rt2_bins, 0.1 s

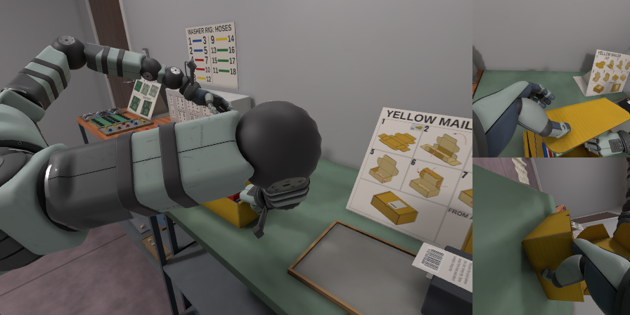R 521 -118 877, 40 23 -89, -9 97 21, 6, tips 10 30 103, 17 48 105, 4 49 105, -11 51 102. L 590 78 1103, -12 -86 -50, -95 -5 31, 51, tips 12 -7 105, 17 -71 105, 3 -70 105, -10 -71 102. Base. Camera 109 -564 1317, 57 71 -41, 76 -65 -6

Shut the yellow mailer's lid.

0 128 127 131 128 128 128 236 128 127 128 128 128 128 128 129 128 128 128 128 128 128 128 128 128 128 95 128 128 128 128 128 128 128 128 128 128 128 128 128 128 128
